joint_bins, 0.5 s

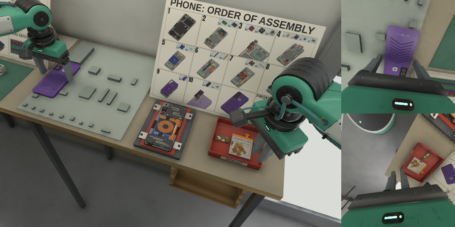R joints 127 82 -112 129 -77 98 -66, 401 -393 110, 0 0 -100, 92 39 0, 13. L joints 102 25 -111 70 106 -80 23, 725 181 23, 0 0 -100, 30 95 0, 90. Torso joints 528. Camera 97 -178 594, 64 -2 -77, 2 -100 5

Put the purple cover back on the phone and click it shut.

128 128 128 128 128 128 128 31 126 128 128 127 127 130 128 209 128
